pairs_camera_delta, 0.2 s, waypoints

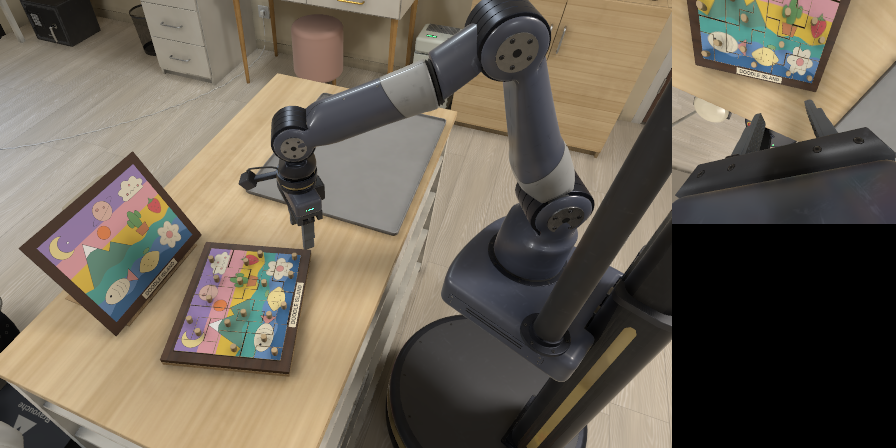R -66 12 907, 1 69 72, -40 -66 63, 60. Base. Camera 1645, 0 -69 -72

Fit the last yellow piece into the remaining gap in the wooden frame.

done
